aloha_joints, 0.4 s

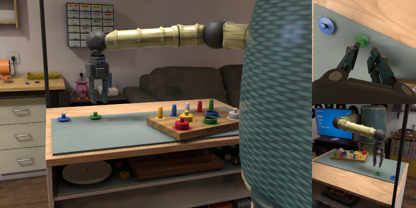R joints 93 12 84 71 95 86 -107, 860 103 100, -1 0 -100, -23 -97 0, 32. Torso joints 602. Camera -240 675 380, 76 -61 -24, -62 -79 2
[1.615, 0.201, 1.459, 1.242, 1.653, 1.494, -1.872, 0.29, 0.602]

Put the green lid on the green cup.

[1.593, 0.168, 1.443, 1.176, 1.636, 1.464, -1.903, 0.29, 0.601]
